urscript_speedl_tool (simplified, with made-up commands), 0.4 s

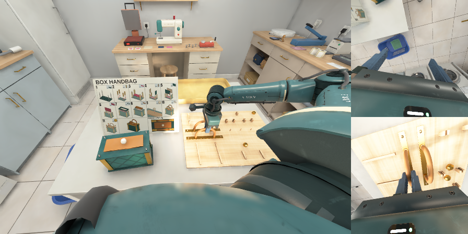R 158 498 398, 1 100 0, -5 0 100, 11. L -547 155 125, 0 100 0, -39 0 -92, 110. Base. Head -29 46. Camera 581, 0 72 70, 100 0 0

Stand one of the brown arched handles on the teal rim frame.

right: speedl(in_tool([0.012, 0.000, -0.108, 0.00, 0.00, 0.00]), a=5)
right: rq_move(255)
left: speedl(in_tool([0.000, 0.000, 0.000, 0.00, 0.00, 0.00]), a=5)
left: rq_move(0)
set_base([0.000, 0.000, 0.000])
set_head([0.00, 0.00])
